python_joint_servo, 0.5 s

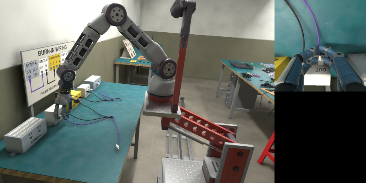R joints -28 44 102 -14 29 -42, 814 255 47, 14 -6 -99, 13 99 -4, 0, tips 19 -7 147, 18 2 147, -18 14 146, -18 -13 145. Torso joints 409. Base. Camera 362 1203 570, 6 -94 -34, -99 -8 6
arm.servo_j([-0.497, 0.767, 1.788, -0.252, 0.501, -0.735])
arm.gripper.move(0.000)
arm.move_thumb(0.019, -0.007, 0.147)
arm.move_index(0.018, 0.002, 0.147)
arm.move_middle(-0.018, 0.014, 0.146)
arm.move_ring(-0.018, -0.013, 0.145)
torso.move(0.409)
base.move(0.000, 0.000, 0.000)

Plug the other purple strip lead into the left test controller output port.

arm.servo_j([-0.499, 0.764, 1.789, -0.250, 0.505, -0.734])
arm.gripper.move(0.022)
arm.move_thumb(0.018, -0.019, 0.147)
arm.move_index(0.018, 0.019, 0.147)
arm.move_middle(-0.018, 0.020, 0.147)
arm.move_ring(-0.018, -0.021, 0.147)
